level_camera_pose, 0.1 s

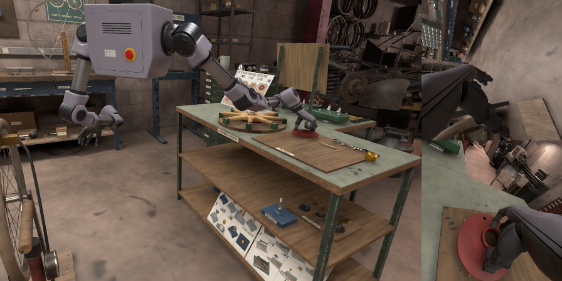R 520 410 1349, 2 100 -1, 99 -2 -12, 26, tips 13 18 109, 23 75 110, 5 44 66, -11 40 59, -27 38 54. L -675 565 1444, -18 85 -49, 84 -12 -52, 96, tips 15 12 123, 26 -105 124, 5 -106 125, -16 -106 122, -40 -102 103. Base. Camera 1232, 1 33 94, 100 -4 0
R630603587502600499599498488026t500500500i500500500m500500500r500500500l500500500 L331641611482585451584488448096t500500500i500500500m500500500r500500500l500500500 B500500500

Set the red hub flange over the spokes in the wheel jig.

R630596587502600500599498488011t503521493i498480492m500500498r500501497l500501498
